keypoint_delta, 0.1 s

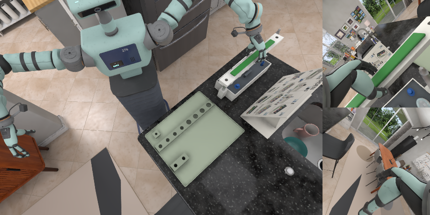R -632 590 146, 0 100 -1, 8 -1 -100, 81, tips 13 -10 103, 18 89 104, 3 90 105. L 361 666 555, 0 100 -1, -63 1 77, 42, tips 13 -16 104, 20 -71 105, 5 -71 105. Base. Camera 1904, -12 90 42, 99 13 0

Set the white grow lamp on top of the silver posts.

R500500500 L523493542509499489491500512t502477494i499512499m500513498 B500500500
